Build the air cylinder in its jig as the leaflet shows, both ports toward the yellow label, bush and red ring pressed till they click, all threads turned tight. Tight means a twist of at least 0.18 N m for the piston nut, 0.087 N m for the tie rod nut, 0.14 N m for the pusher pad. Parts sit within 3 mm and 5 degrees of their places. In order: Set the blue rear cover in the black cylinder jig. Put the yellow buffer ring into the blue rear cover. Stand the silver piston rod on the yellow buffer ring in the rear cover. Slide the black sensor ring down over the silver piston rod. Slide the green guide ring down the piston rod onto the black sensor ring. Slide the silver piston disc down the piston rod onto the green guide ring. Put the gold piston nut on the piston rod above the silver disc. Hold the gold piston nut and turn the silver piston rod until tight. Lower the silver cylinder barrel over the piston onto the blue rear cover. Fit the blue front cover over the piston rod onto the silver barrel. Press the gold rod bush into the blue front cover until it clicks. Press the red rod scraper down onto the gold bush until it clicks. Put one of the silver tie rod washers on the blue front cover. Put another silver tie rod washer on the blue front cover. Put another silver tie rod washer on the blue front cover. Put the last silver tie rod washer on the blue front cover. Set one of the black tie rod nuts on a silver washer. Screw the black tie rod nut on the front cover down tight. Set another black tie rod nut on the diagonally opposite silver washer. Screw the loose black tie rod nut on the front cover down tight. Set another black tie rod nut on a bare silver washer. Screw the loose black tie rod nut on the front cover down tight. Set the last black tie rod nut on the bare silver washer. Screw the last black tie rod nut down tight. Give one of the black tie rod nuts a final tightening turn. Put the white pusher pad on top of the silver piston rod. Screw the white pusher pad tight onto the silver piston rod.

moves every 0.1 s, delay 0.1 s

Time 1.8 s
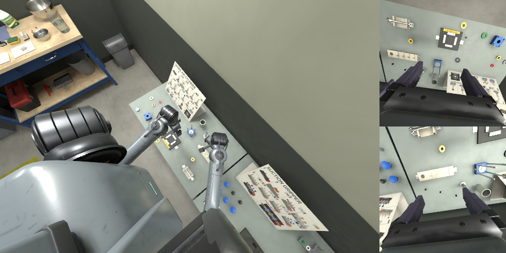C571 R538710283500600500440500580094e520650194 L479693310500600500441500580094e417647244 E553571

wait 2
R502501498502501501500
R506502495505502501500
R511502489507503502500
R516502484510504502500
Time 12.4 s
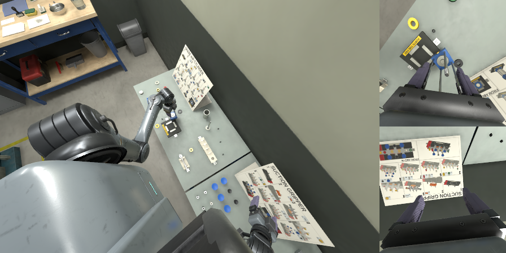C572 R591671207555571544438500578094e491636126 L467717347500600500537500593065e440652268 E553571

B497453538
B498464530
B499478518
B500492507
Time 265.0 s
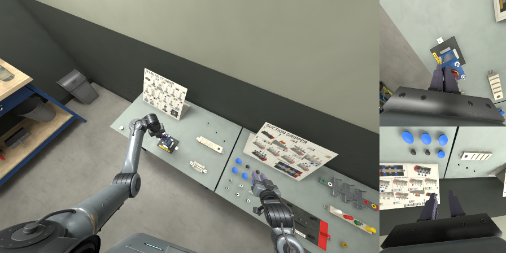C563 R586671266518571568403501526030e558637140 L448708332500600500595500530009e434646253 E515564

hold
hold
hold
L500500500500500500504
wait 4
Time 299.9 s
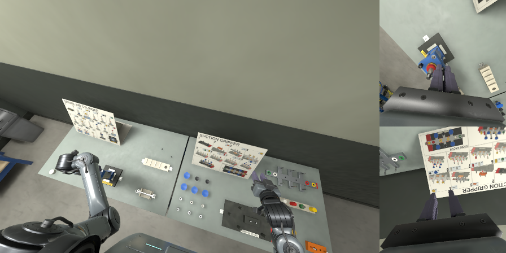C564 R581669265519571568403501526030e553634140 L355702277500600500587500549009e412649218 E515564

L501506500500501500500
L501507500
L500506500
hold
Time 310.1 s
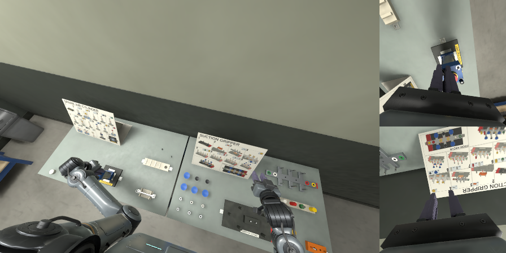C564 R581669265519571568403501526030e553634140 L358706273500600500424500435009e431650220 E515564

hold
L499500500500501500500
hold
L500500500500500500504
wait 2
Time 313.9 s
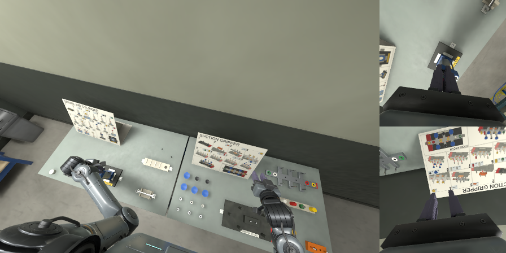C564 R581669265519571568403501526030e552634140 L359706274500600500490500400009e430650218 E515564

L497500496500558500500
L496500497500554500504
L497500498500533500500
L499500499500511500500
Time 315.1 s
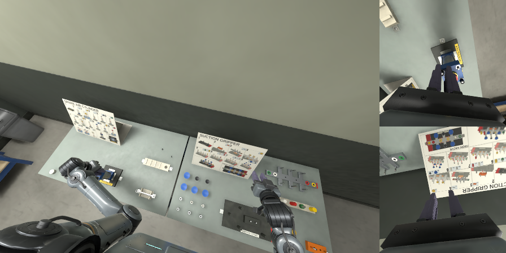C564 R581669265519571568403501526030e553634140 L359706273501600500436500423013e432650219 E515564

L501500506500442501500
L500500506500442500500
L498500506500442500500
L497500505500441500500
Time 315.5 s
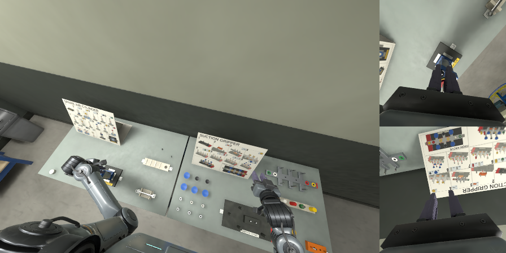C564 R581669265519571568403501526030e553634140 L360706275500600500520500402013e428650217 E515564

L496500504500441500500
L496500504500442500500
L495500503500442500500
L494500501500442500500
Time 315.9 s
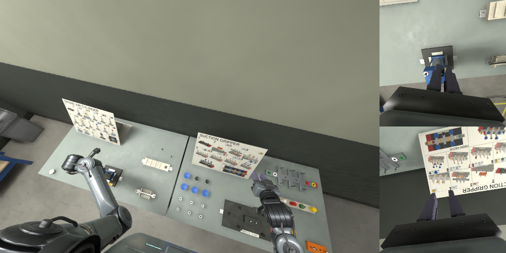C564 R581669265519571568403501526030e553634140 L358706277500600500589500455013e422650219 E515564

L494500499500442500500e489499505
L495500497500446500495
L498500497500466500500
hold
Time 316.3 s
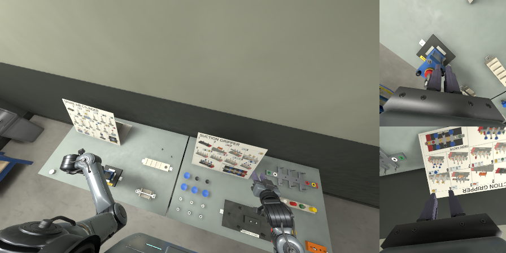C564 R581669265519571568403501526030e553634140 L356706277500600500592500539013e417649222 E515564

hold
hold
L500500500500500500500
L500500500500504500500
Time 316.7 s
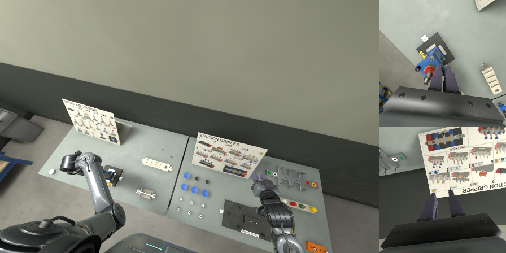C564 R581669265519571568403501526030e553634140 L356706277500600500588500548010e416649222 E515564

L501500500500525500500
L503500501500547500497
L504500500500557500500
L504500499500559500500
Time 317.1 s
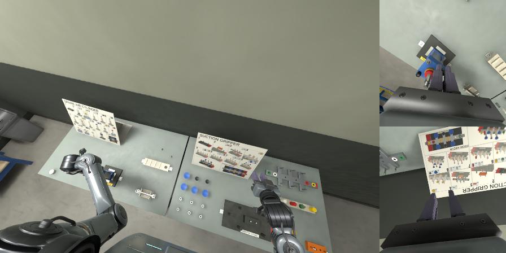C564 R581669265519571568403501526030e553634140 L356706277500600500599500513009e419650221 E515564

L504500498500558500500
L503500497500558500500
L503500496500559500500
L502500496500559500500
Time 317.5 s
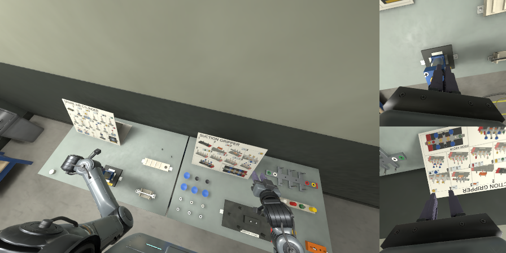C564 R581669265519571568403501526030e553634140 L358706276500600500572500431009e425650218 E515564

L501500495500558500500
L500500495500558500500
L499500495500558500500
L498500496500558500500
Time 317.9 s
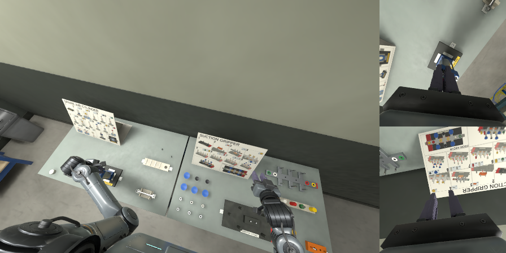C564 R581669265519571568403501526030e553634140 L359706274500600500490500400009e430650218 E515564

L497500496500558500500
L497500496500554500500
L498500498499534500500
L499500499
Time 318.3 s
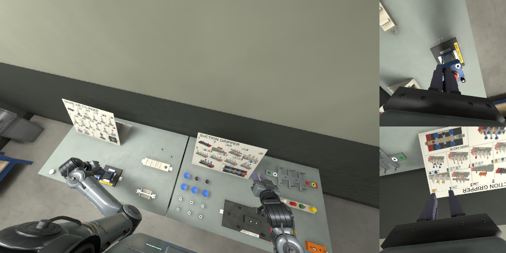C564 R581669265519571568403501526030e553634140 L358706273500600501418501443009e432650221 E515564

L500500499500501500500
hold
hold
hold
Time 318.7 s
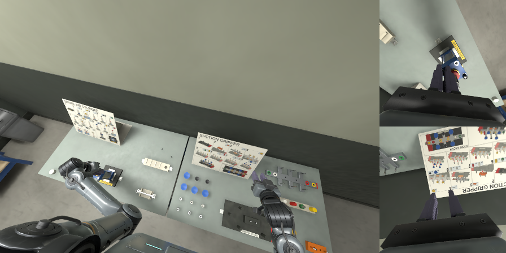C564 R581669265519571568403501526030e553634140 L358706273500600500412500452009e432650221 E515564

hold
L500500500500500500504
hold
hold
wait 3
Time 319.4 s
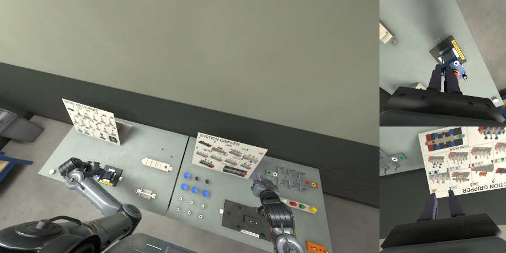C564 R581669265519571568403501526030e553634140 L358706273500600500412500452013e432650221 E515564

L500500500500497500500
L502500500500477500500
L505500501500455500500
L505500503500444500500
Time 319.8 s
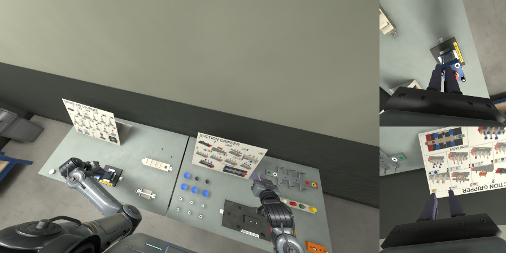C564 R581669265519571568403501526030e553634140 L358706273500600500427500432013e432650220 E515564

L503500505500441500500
L500500506500442500500
L500500506500442500500
L499500506500442500500
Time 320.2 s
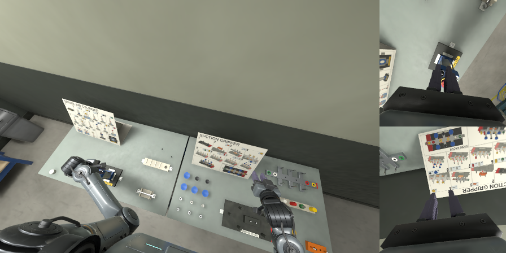C564 R581669265519571568403501526030e553634140 L359706275500600500507500400013e430650218 E515564

L497500505500442500500
L496500505500441500500
L496500504500442500500
L495500502500442500500
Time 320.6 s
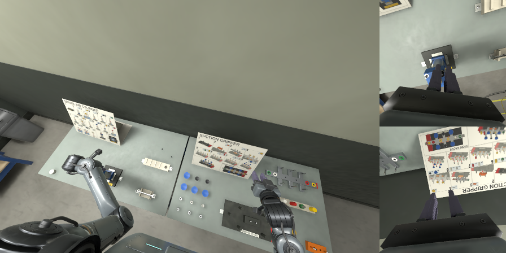C564 R581669265519571568403501526030e553634140 L358706277500600500582500443013e424650219 E515564

L494500501500441500500
L494499499500442500500e488499505
L495500497500445500495
L498501497500464500500
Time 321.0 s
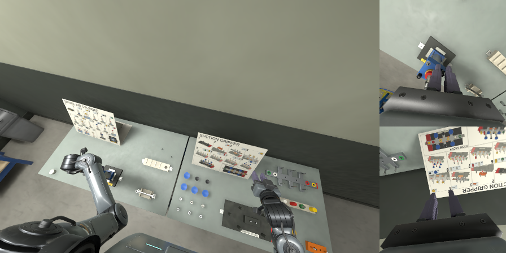C564 R581669265519571568403501526030e553634140 L356706277500600500596500528013e418650221 E515564

L500500499500487500500
hold
hold
hold
L500500500500503500497
